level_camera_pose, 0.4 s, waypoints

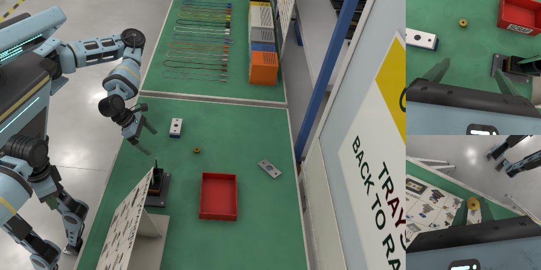R -392 815 536, 0 100 -1, -58 1 82, 27. L -163 942 896, 61 79 -6, -9 -1 -100, 103. Base. Camera 1041, 3 71 71, 100 -4 0
R402704384500600499442501582027 L459735474561579494491499400103 B500500500

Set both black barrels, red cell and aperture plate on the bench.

R402704384500600499443500582021 L453741437561579495491500400103
